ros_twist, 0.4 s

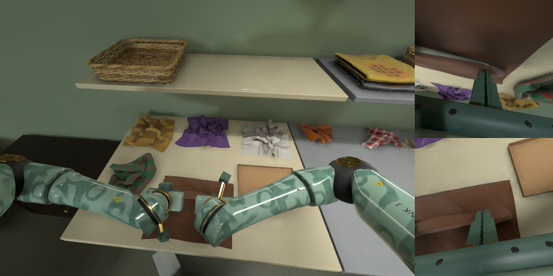R 375 4 872, 60 1 -80, 1 -100 -1, 2. L 380 150 871, 60 -1 -80, 0 100 -1, 1. Base. Head 6 46. Camera 136 8 1406, 69 7 -72, 10 -100 0

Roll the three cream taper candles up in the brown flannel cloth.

right_twist: {linear: {x: -0.005, y: -0.001, z: -0.041}, angular: {x: 0.00, y: 0.32, z: 0.01}}
right_gripper: {position: 0.001}
left_twist: {linear: {x: -0.008, y: 0.001, z: -0.038}, angular: {x: 0.02, y: 0.32, z: 0.01}}
left_gripper: {position: 0.000}
cmd_vel: {linear: {x: 0.000, y: 0.000}, angular: {z: 0.000}}
head: {pan: 0.00, tilt: 0.00}
